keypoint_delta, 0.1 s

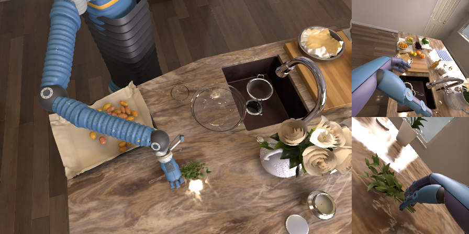R -41 1070 198, 4 99 -10, 39 -11 -91, 10, tips 15 24 144, 23 50 142, 5 48 141, -11 47 138. L 310 560 859, 18 59 -79, -85 -32 -43, 116, tips 15 27 139, 23 -111 142, 6 -111 142, -11 -112 137. Camera 2027, -4 91 42, 100 4 0

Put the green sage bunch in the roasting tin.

R500465501505498490497500509t501518499i498489496m500496498r500496498 L500500500
